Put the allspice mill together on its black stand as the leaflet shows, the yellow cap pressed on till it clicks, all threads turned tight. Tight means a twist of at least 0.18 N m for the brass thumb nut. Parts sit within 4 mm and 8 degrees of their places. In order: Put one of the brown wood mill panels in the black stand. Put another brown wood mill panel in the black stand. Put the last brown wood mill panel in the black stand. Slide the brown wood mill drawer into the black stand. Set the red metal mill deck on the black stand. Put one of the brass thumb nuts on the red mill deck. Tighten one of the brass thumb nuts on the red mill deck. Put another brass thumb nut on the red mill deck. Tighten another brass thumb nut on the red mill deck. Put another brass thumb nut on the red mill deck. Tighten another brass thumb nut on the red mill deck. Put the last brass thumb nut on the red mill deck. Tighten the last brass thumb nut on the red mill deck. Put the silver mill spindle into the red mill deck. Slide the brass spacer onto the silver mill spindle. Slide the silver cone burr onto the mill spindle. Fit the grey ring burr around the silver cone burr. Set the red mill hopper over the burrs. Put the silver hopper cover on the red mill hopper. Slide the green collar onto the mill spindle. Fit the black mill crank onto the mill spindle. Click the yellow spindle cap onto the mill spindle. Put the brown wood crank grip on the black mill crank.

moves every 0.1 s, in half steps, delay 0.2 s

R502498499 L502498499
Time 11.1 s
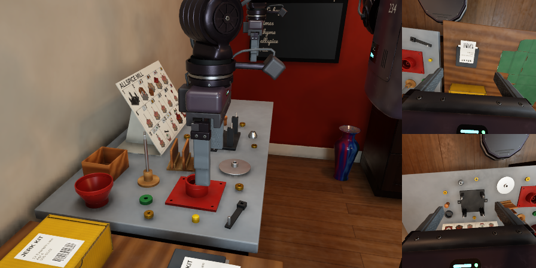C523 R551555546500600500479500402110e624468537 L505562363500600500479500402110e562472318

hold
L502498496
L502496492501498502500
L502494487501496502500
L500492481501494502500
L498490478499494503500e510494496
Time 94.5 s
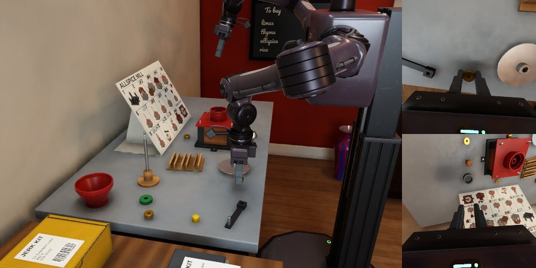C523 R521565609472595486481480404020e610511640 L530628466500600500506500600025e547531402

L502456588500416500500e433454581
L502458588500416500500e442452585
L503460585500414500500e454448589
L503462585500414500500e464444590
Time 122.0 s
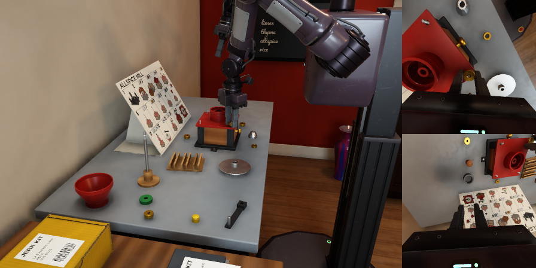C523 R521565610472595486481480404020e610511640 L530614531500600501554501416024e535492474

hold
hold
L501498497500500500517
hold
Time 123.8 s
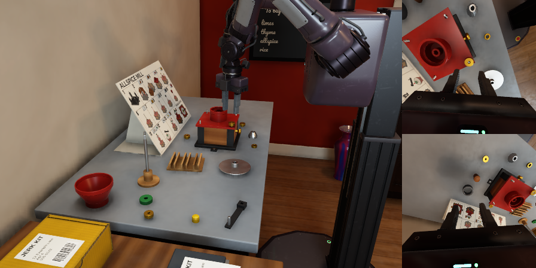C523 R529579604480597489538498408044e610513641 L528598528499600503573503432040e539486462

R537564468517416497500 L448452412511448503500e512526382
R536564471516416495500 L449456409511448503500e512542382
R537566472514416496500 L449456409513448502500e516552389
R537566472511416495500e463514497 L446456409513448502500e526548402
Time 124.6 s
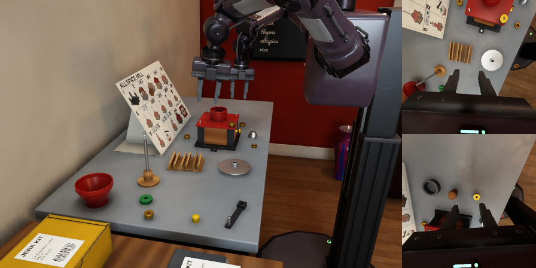C523 R545611591496600498598504518044e597517639 L504576488487598517599512506040e553498410

R516548488502466496500e469530496 L455464424513456499500
R509534495501484497500e480524498 L464468438511464498500
R504516500e494516501 L475476456506476499500
L486486473504484500500
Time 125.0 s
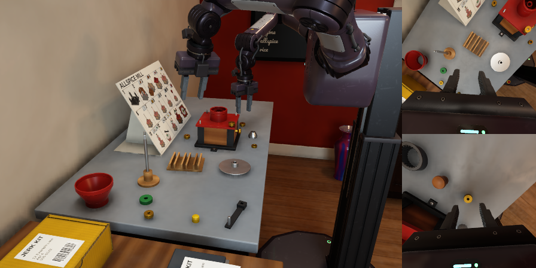C523 R549623587501600500586499551044e591523639 L493568470482596523591507542040e560505401

L495494489
L500496496
hold
hold
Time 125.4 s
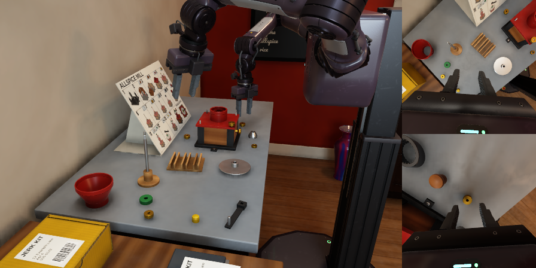C523 R549624587501600500585500552044e591524639 L490565465480595524586505551040e561506400

hold
hold
R501500502 L504498502
L505498504
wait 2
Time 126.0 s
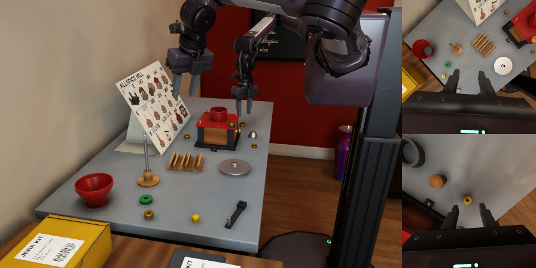C523 R549624587501600500585500552044e591524639 L490565465480595524586505551040e561506400

hold
R497518499501498502500
R496536500
R498544501e485532498
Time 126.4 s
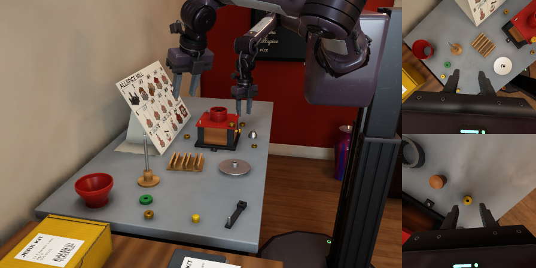C523 R549626587500600500585500552044e590524639 L490565465480595524586505551040e560506400

R500544500e492538502
R503536501
R501524502 L503498501
R500512500
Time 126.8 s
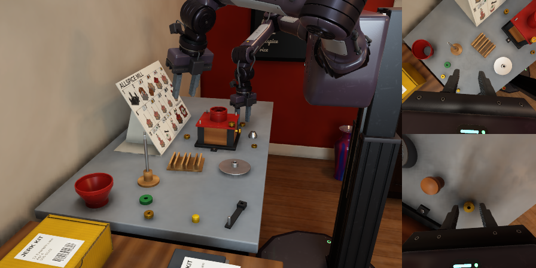C523 R548634587500600500585500553044e588530639 L490565465480595524586505551040e560506400

R502502499
hold
R503498501500500500460
R503500501500500500460
R503500501500500500460
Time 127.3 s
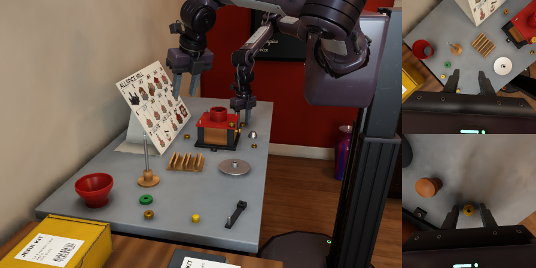C523 R548637587500600500585500553044e587532638 L490565465480595524586505551040e560506400

hold
R502498499500500500470
hold
hold
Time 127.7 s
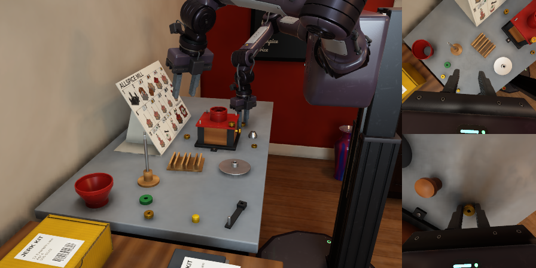C523 R548637587500600500585500553025e587532638 L490565465480595524586505551040e560506400

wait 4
R501482502
R502462499498498501500
R498440489498484501500
R495422480500466500500
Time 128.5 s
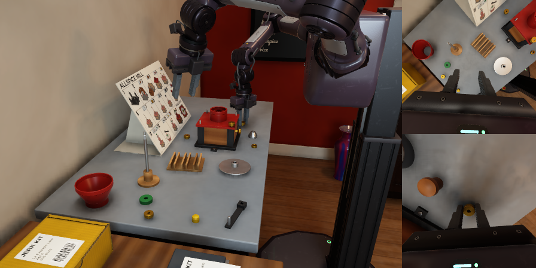C523 R548633587500600500585500553025e589530639 L490565465480595524586505551040e560506400

R488420470500446500500
R486430459500432500500
R483442454500424500500
R483452454500422500500e458452467
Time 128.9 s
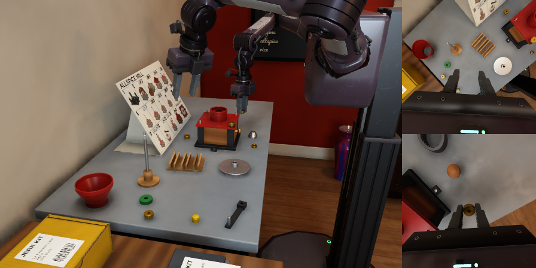C523 R546618582500600499564501577025e589525638 L490565465480595524586505551040e560506400

R484460456500422500500e461442460
R484462456500422500500e464452461
R486466455498422501500e468466463
R484472456498422501500
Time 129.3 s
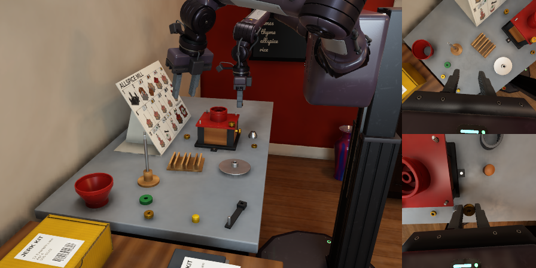C523 R542608572500600500510500599025e580515631 L490565465480595524586505551040e560506400

R486490462500430500500
R489508467500442500500
R495518480498466501500
R501522494
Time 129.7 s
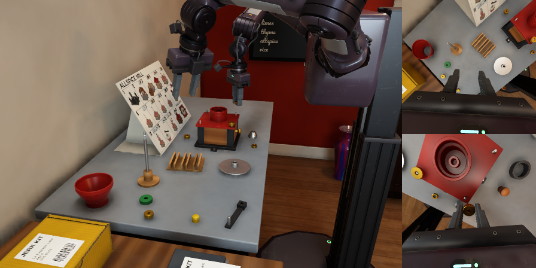C523 R538605562500600500452500588025e572509622 L490565465480595524586505551040e560506400

R504514502
hold
hold
hold
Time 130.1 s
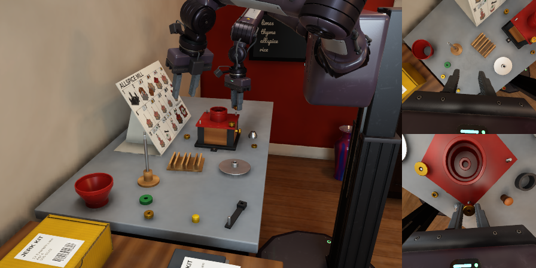C523 R538608561500600500448500585025e570510622 L490565465480595524586505551040e560506400

R501500502
R499504503
R498506501502500499500
R500508500
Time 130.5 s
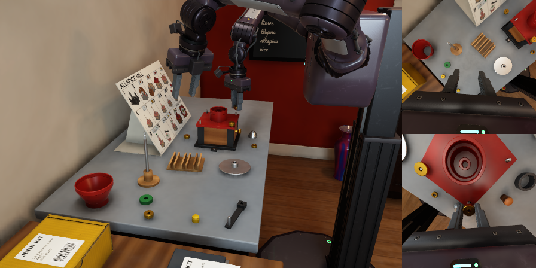C523 R538609561500600500448500585025e570510622 L490565465480595524586505551040e560506400

R502508499
R503508501 L503498501
R503508501
R503510501
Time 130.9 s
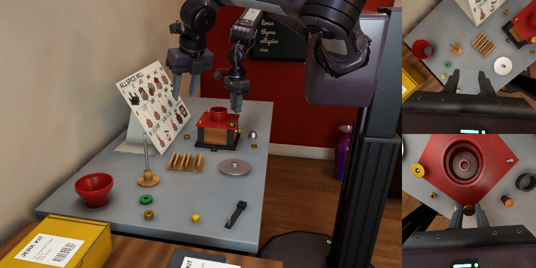C523 R537610561500600500448500585025e569511621 L490565465480595524586505551040e560506400

R502510503
R502508503
R502506503
R502504503
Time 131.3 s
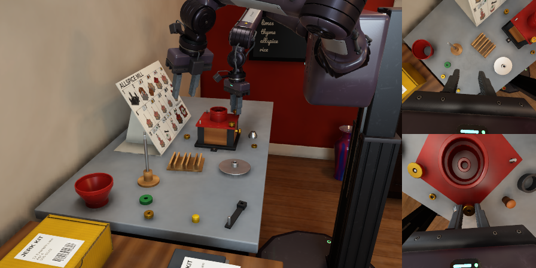C523 R537613560501600500448500585025e568512621 L490565465480595524586505551040e560506400

hold
hold
R502502503501546502500e499502498
R502502503501592502500
R502502503502608499500
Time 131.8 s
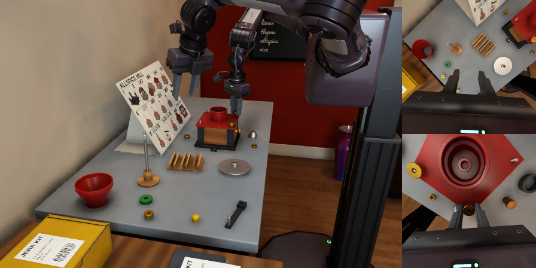C523 R537613560500600500448500585025e568513620 L490565465480595524586505551040e560506400

R502502503502610499500
R502502503503610501500e495514503
R504502502503610501500
R503502501502612499500e495500496
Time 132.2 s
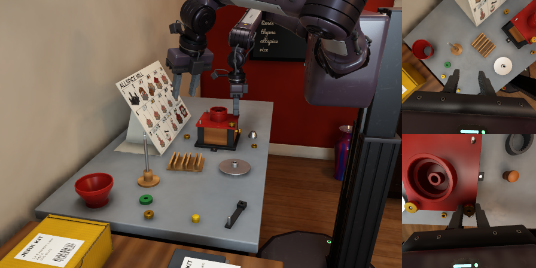C523 R537613560501600500520500598025e568516622 L490565465480595524586505551040e560506401

R503502501502610499500e496492493
R503502501502610499500
R501502502502610499500e496512500
R501502502502610499500e496494493
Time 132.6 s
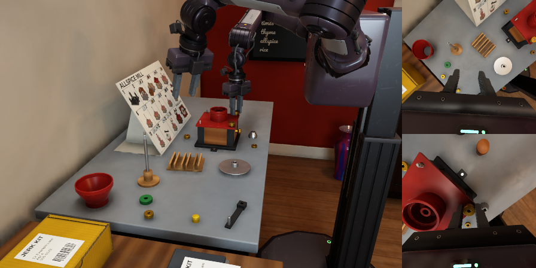C523 R538613561500600500590500543025e568517622 L490565465480595524586505551040e560506400

R500502500502612499500e496492493
R500502500502610499500
R500502500500610500500e498514504
R498502501500612500500e499496498
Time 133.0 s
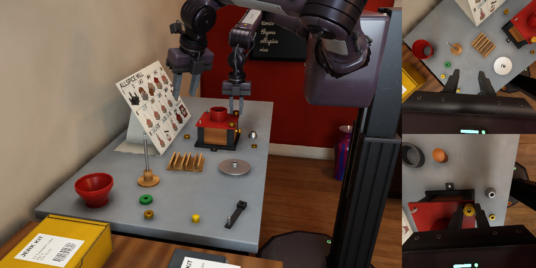C523 R538613561501600500593499462025e568517622 L490565465480595524586505551040e560506401

R498502501501610502500e498494497
R498502501501610502500
R498502501501604502500e498512501
R498502501501566502500
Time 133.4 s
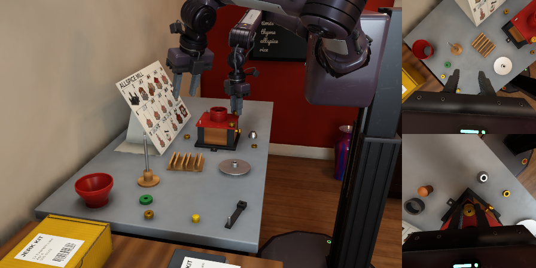C523 R538613561501600500545500410025e568517622 L490565465480595524586505551040e560506401

hold
hold
hold
R501500502500500500500
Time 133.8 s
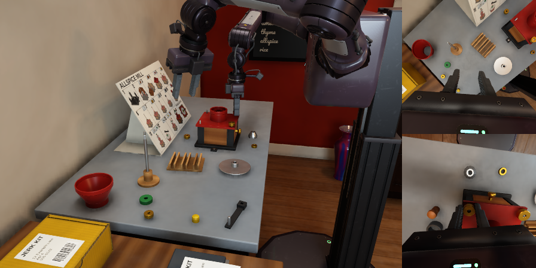C523 R538613560501600500497500400025e568518623 L490565465480595524586505551040e560506401

hold
hold
hold
R503498501
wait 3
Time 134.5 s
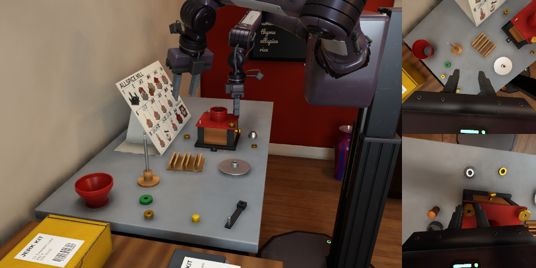C523 R538613560501600500497500400025e568518623 L490565465480595524586505551040e560506400

R503500501500500500510
R503500501500500500508
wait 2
R501498502500490500500
R499500503499448503500
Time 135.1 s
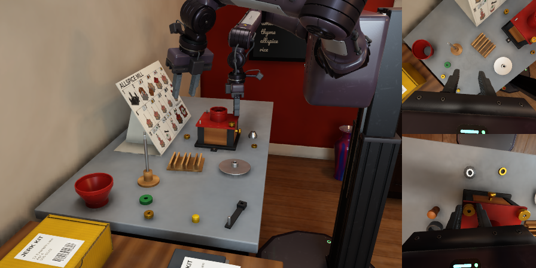C523 R538613560501600499497500400034e568518623 L490565465480595524586505551040e560506400

R498502501499404503500e498486492
R501500502498386501500
R501498502498384501500
R501500502498384501500e499482491
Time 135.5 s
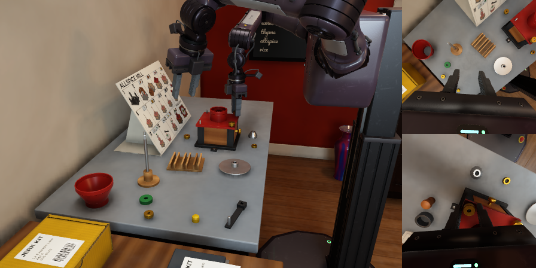C523 R537614561500600500534500406033e568517622 L490565465480595524586505551040e560506400

R503500501500382500500
R503498501498382501500
R502498499498384501500e498482489
R501498502498384501500
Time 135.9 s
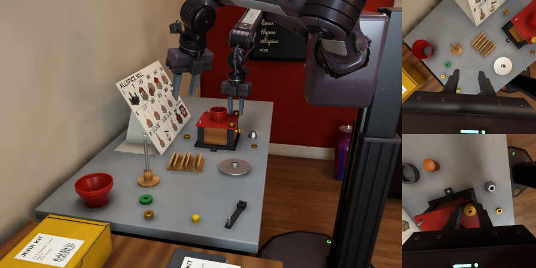C523 R537614561501600500594499467033e568513621 L490565465480595524586505551040e560506400

R501500502498382501500e499480487
R501500502498382501500
R503498501498384501500
R503498501498384501500e498478485
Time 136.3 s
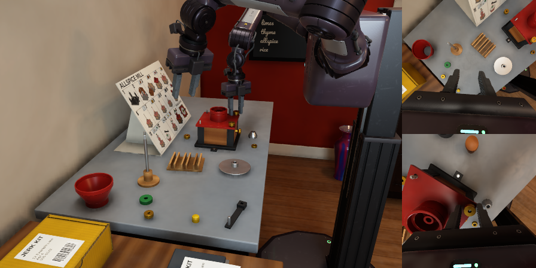C523 R537614561501600499585499552033e568509619 L490565465480595524586505551040e560506400

R503500501498384501500
R503500501498384501500e499494494
R503498501498384501500
R501498502498384501500e498498497
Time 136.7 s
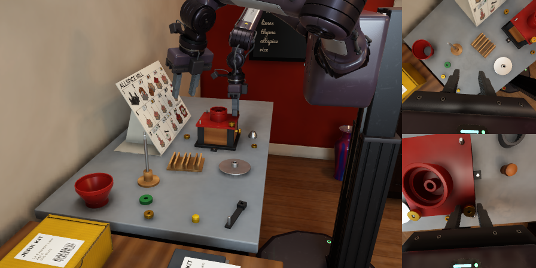C523 R537614560501600500513500599033e568504616 L490565465480595524586505551040e560506400

R501498502498382501500e497506502
R503500501498382501500
R501500502498384501500e497504499
R501498502498384501500
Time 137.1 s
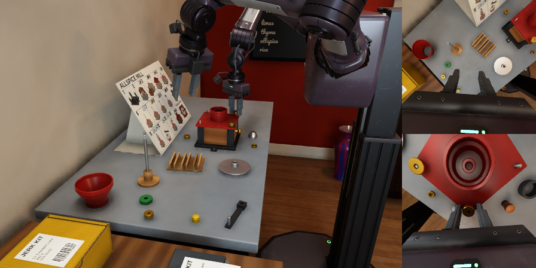C523 R537614560501600500432501573033e568504616 L490565465480595524586505551040e560506400

R503500501498384501500
R503500501498382501500e497504499
R503498501500382500500
R501498502500384500500
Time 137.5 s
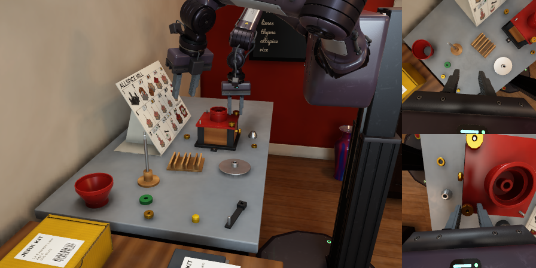C523 R537614560501600500400501494033e568503615 L490565465480595524586505551040e560506400

R501500502498394501467
R503500501497436499500
hold
hold
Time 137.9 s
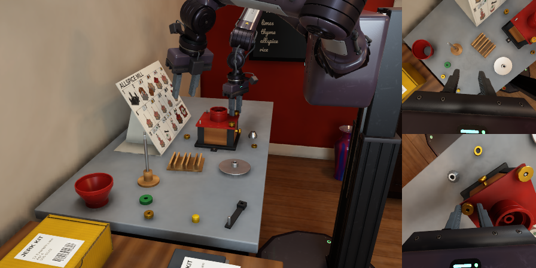C523 R537614560500600500444500417033e568501614 L490565465480595524586505551040e560506400

hold
hold
R499498498501512502500
R499498498501554502500
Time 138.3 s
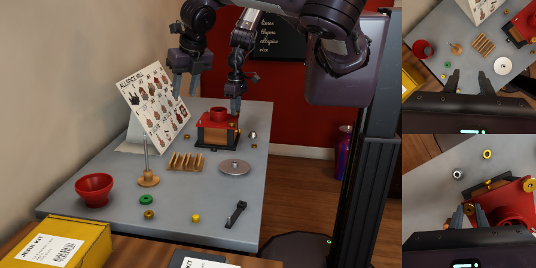C523 R537614561501600500447501415023e568501614 L490565465480595524586505551040e560506400

R501498497501596502500
R501498497500616500500
R499498498500620500500
R498498497500620500500
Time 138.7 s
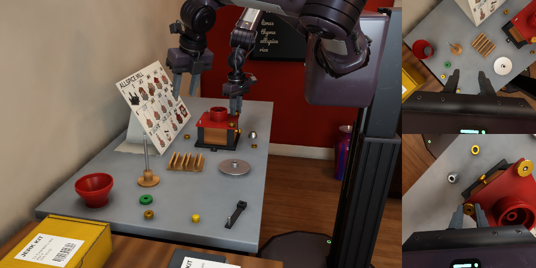C523 R537614561501600501414501450023e568505616 L490565465480595524586505551040e560506400

R498498497502620499500e495520508
R498498497502620499500
R495500496503620501500
R495500496501618502500e497518507
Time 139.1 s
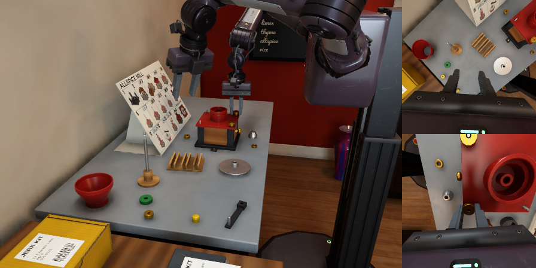C523 R538614561502600500403502525023e568509618 L490565465480595524586505551040e560506400

R493500497501620502500
R493500497501620502500
R493500500502620503500e499518506
R493500500504620502500
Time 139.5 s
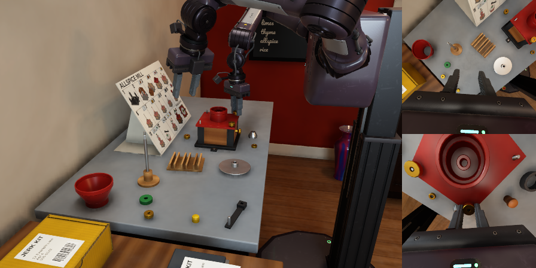C523 R538614561503600500459501591023e567513620 L490565465480595524586505551040e560506401

R493500500504620502500
R494500501503620501500e498516504
R494500501503620501500e498494497
R494500501503620501500
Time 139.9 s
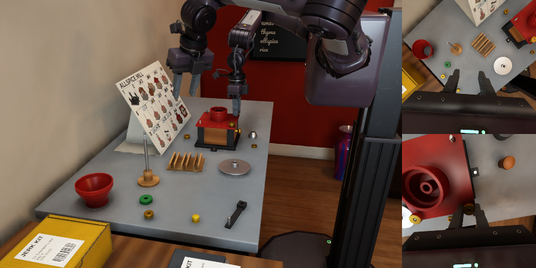C523 R538614560502600499545500589023e568518622 L490565465480595524586505551040e560506401

R495500503504620500500e497506499
R495500503504620500500e495502496
R496500505504620500500e496492493
R498500504503620501500
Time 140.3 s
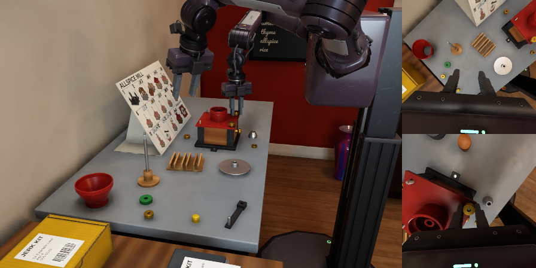C523 R538614560502600498598499521023e568518623 L490565465480595524586505551040e560506401

R498500504503620501500e498508501
R498500504503620501500e497492495
R499500503503620501500e496492493
R499500503503618501500
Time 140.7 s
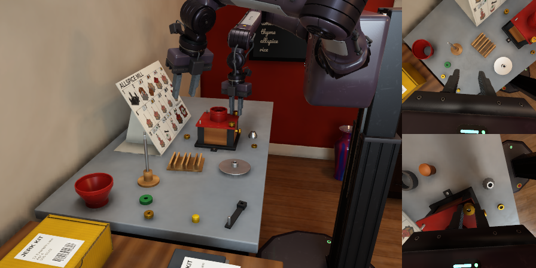C523 R537614560501600499570499429023e568518622 L490565465480595524586505551040e560506401

R499500503502608499500e497514502
R501500502502564499500
hold
R500500500500504500500
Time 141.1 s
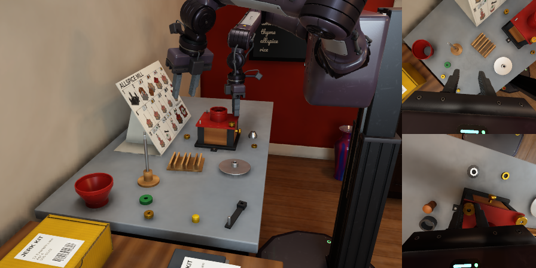C523 R537614560501600499503499400023e568519623 L490565465480595524586505551040e560506401

hold
R500500500501500502510
hold
R500500500500500500500
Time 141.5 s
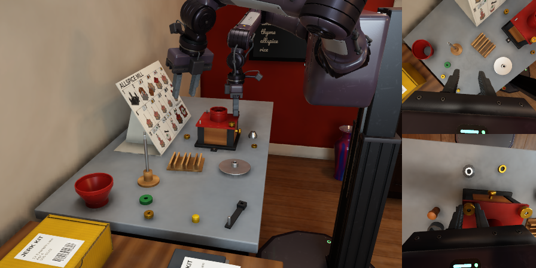C523 R537614560501600499493499400023e567519623 L490565465480595524586505551040e560506400

hold
hold
hold
R504498502500488500500
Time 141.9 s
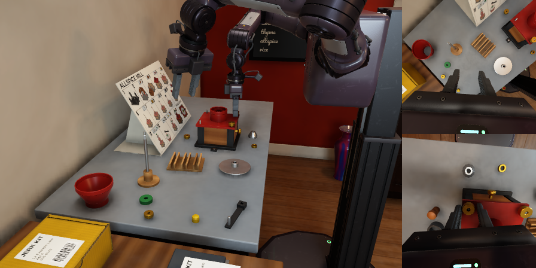C523 R537614560501600499493500400033e567519623 L490565465480595524586505551040e560506400

R504498502500446500500
R503498501498404501500e500484493
R502500499498386501500
R503498501498384501500
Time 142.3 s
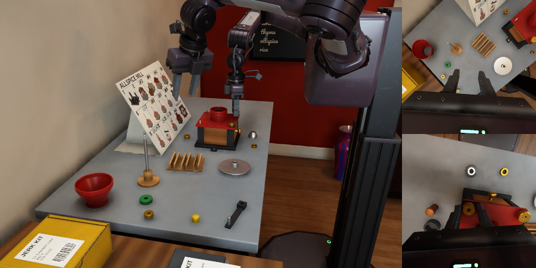C523 R537614560501600500521500402033e567518622 L490565465480595524586505551040e560506400

R503498501498384501500e500482493
R504500502498384501500
R503500501498382501500e499480491
R503498501498382501500
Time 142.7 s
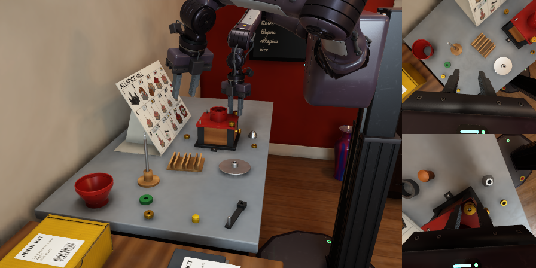C523 R537614560501600499583499444033e568515621 L490565465480595524586505551040e560506400

R503498501498384501500
R503500501498384501500e498482489
R501500502498384501500
R501498502498382501500e500478488
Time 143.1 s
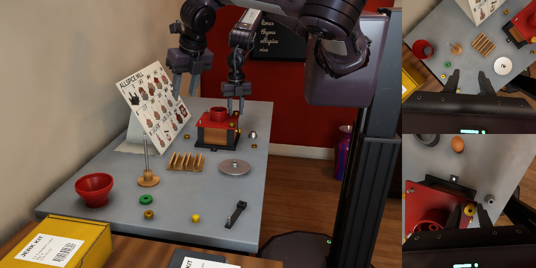C523 R537614560501600499592499539033e568510619 L490565465480595524586505551040e560506400

R503498501498382501500
R503498501498384501500e501476486
R504498502498384501500e500488493
R503500501498384501500
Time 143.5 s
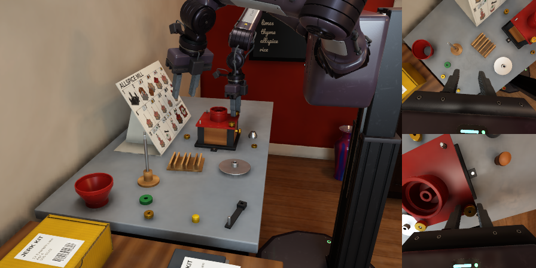C523 R537614560502600499537500593033e568506617 L490565465480595524586505551040e560506400

R501500502498384501500
R501498502498384501500e498508504
R503498501498382501500
R504500502497382499500
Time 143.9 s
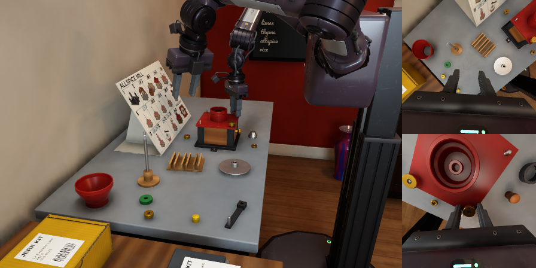C523 R537614560501600500443501582033e568504615 L490565465480595524586505551040e560506400

R504500502498384501500e500500500
R503498501498384501500
R503498501498382501500e498504501
R501500502498382501500e498508504
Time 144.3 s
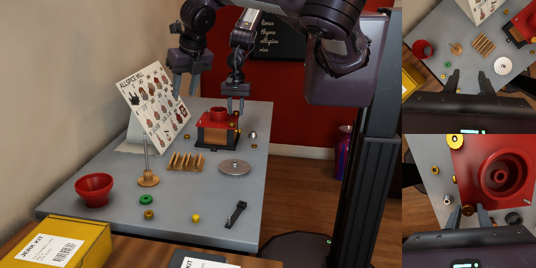C523 R537614560501600500400501508033e568504615 L490565465480595524586505551040e560506400

R503500501498384501500
R501498502498394501467
R503498501500438500500
R503500501500480500500
